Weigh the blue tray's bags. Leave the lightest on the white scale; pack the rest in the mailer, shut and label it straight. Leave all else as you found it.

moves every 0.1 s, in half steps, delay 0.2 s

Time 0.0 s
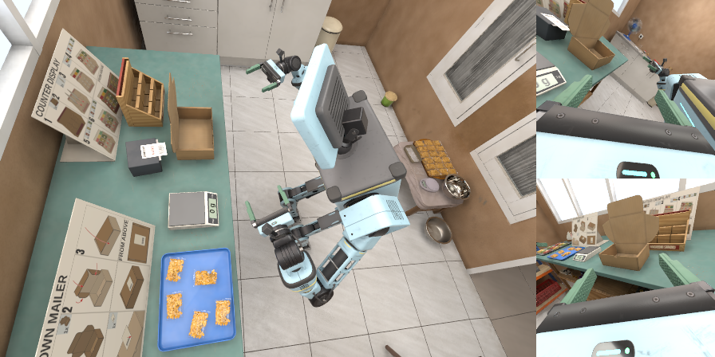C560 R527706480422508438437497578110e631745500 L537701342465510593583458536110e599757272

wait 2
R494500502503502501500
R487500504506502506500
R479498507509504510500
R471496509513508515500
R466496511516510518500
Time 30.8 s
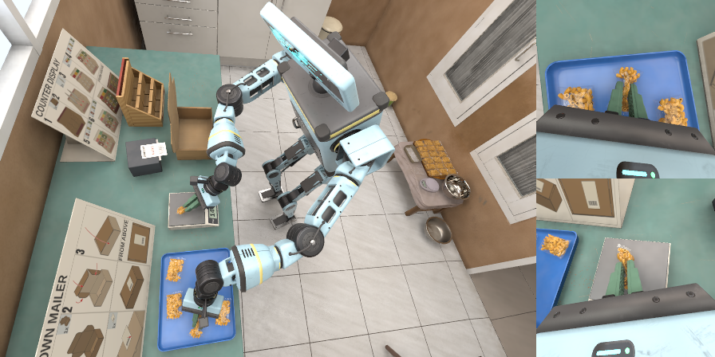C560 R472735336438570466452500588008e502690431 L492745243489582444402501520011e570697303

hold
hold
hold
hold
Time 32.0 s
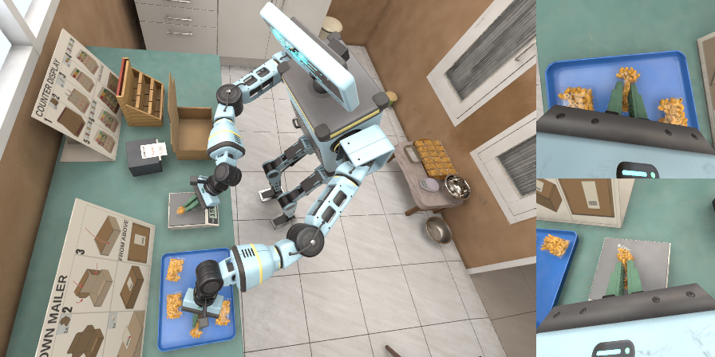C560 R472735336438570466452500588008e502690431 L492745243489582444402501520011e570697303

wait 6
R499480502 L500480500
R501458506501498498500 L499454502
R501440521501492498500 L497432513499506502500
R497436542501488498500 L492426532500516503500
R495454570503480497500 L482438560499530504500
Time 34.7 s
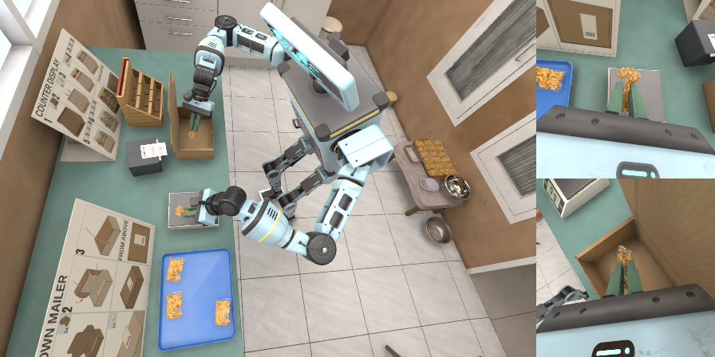C560 R468725418486582444403500524008e491681523 L472725332430571507509499600011e581701298

R494566485 L500544510502506501500
R497558482 L502528501
R497544487
R498524493
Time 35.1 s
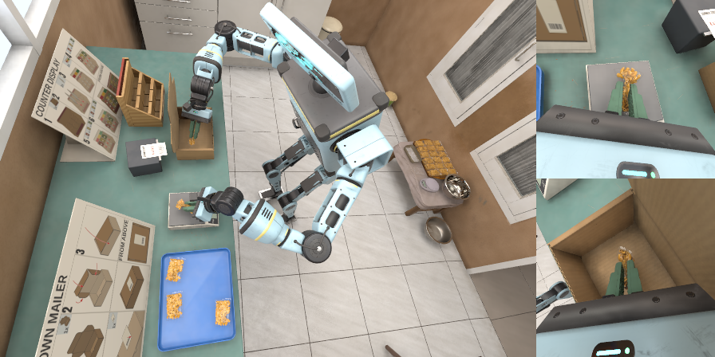C560 R467739417489582444402500520008e491687524 L471734338431571514520500598011e579705300

hold
hold
hold
hold
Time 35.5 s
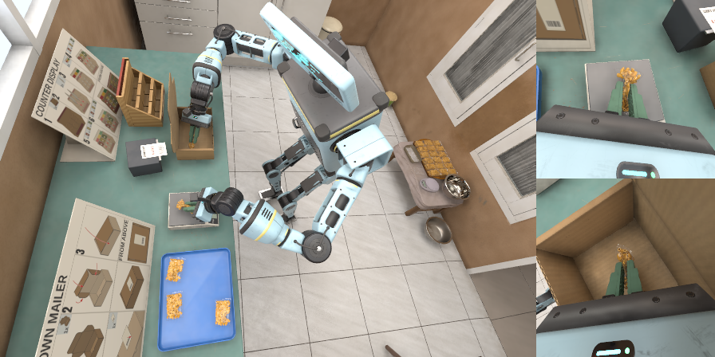C560 R467744416488582444402500520007e491690522 L471735338431571514520500598011e580706300

hold
hold
hold
hold
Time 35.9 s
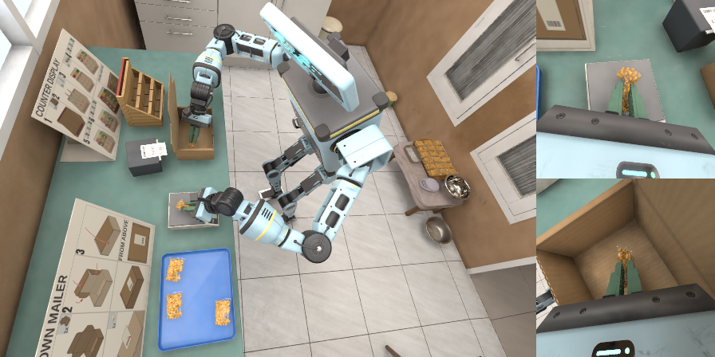C560 R467744416488582444402500520007e491690522 L471735338431571514520500598011e580706300

R501502498500500500538 L500500500500500500540
L500500500500500500540
L500500500500500500540
R500500500 L500500500500500500540
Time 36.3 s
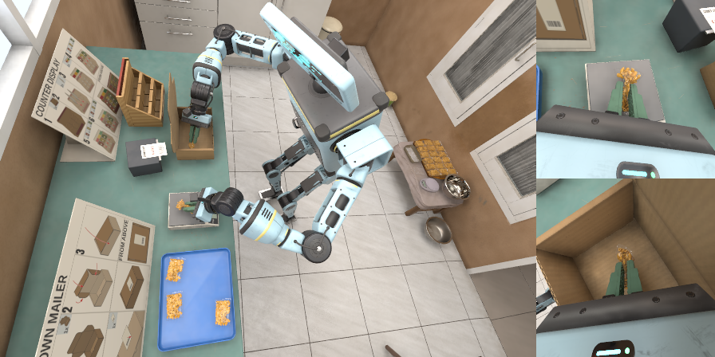C560 R467744416488582444402500520014e491690522 L471735338431571514520500598018e580706300

Re498492499 L500500500500500500532
hold
hold
hold
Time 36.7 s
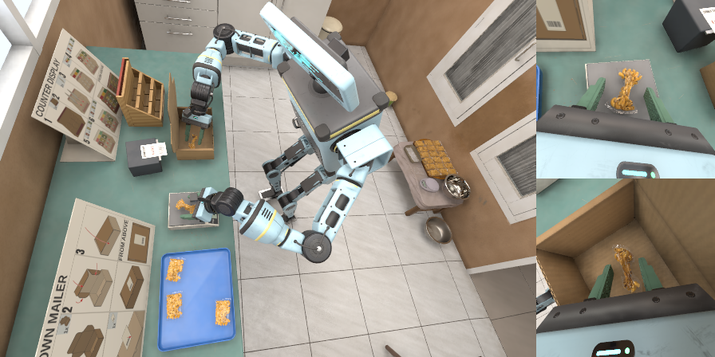C560 R467744416488582444402500520045e491689521 L471735338431571514520500598068e580705300

R500490503 L500494500
R501476508 L500480500
R503458513 L500462500
R505444517 L500450500
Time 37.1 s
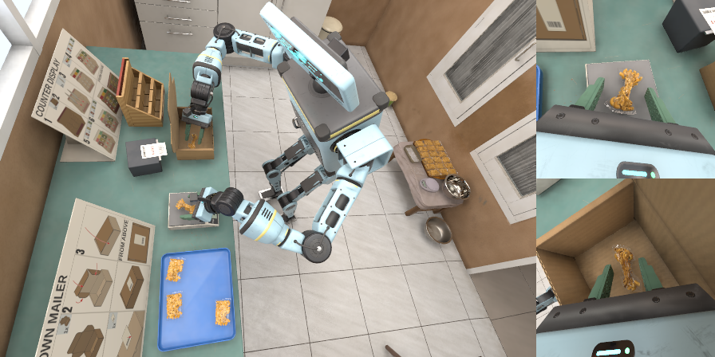C560 R467742416488582444402500520045e491689522 L471734338431571514520500598072e580705300

R505434519 L500452500
R504432521 L500460500
R505442517 L499476502
R504456514
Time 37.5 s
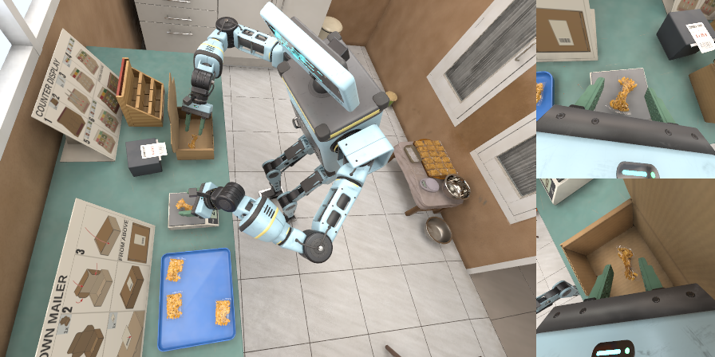C560 R468730420488582444402500520045e492684526 L471724338431571514520500598072e578702300

R501472508
R499488504
L500500500
hold
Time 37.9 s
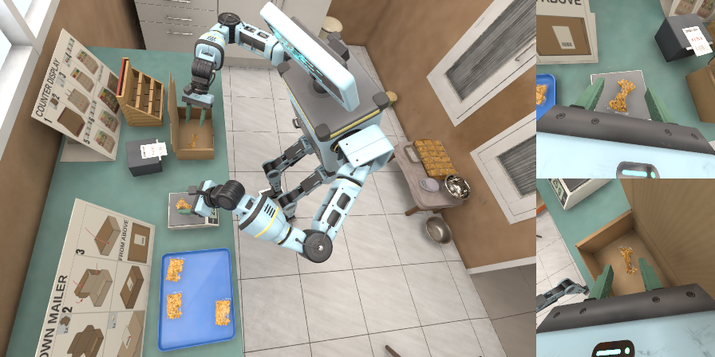C560 R468721423488582444402500520045e493681528 L471722338431571514520500598072e577700300

hold
R503502497500500500540 L501500496500498500510
R517500488500504500540 L500500474500486500500
R536500478499508502540e493494489 L498500449500472500500
R557498464497512503540e488496480 L498500426500460500500
R573498448496518502535e477502461 L499502409500450500500
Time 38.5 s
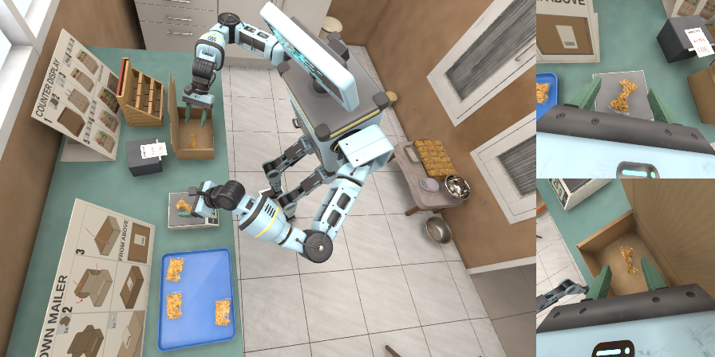C560 R470721422488582444402500521059e493681528 L471722336430571511516500599082e578700299

R574500434496520502500e467508432 L500500402500446500500
R566500422495522503500e461510412 L500502405500446500500
R552498414495522503500 L500502408500448500500
R542498408495522503500 L503512410500448497500
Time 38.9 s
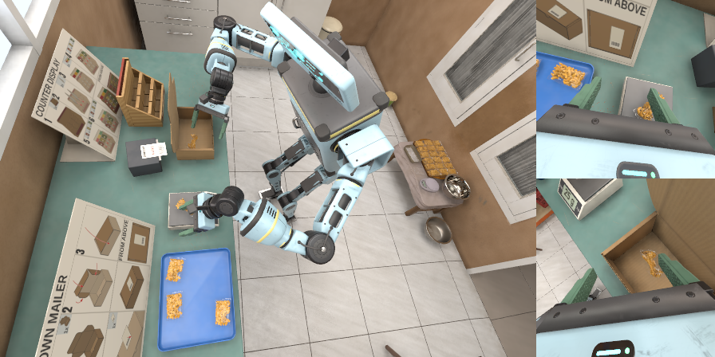C560 R484721412480580444406499533108e488681519 L471722318431571487481500598082e579700299

R527498401495522503500 L504520413498446499500
R516500397495520503500e490508373 L504530419500448500500e479502514
R511500398495520503500e499502378 L503534436500456500500
R505498399495520503500e509502381 L504528454500468500500
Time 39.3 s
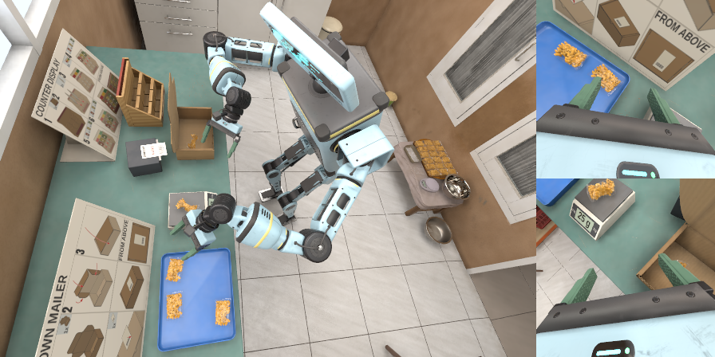C560 R493721392468578445412498548109e482684493 L471724298442571461444500583082e576700300

R495498398496520502500e516504392 L502518478498482499500
R481496400495520503500e523500398
R464498404495522503500
R451500411495522503500
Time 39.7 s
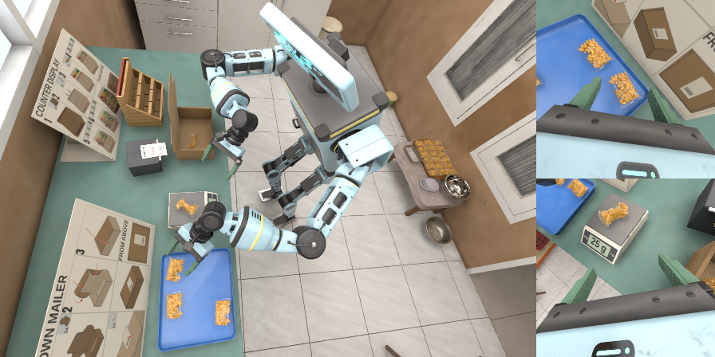C560 R494721369459575449421498561109e483684467 L472730287453571447425500566082e573701303

R441498421495520503500
R436498430495518503500
R445498447495514503500
R458498466496510502500
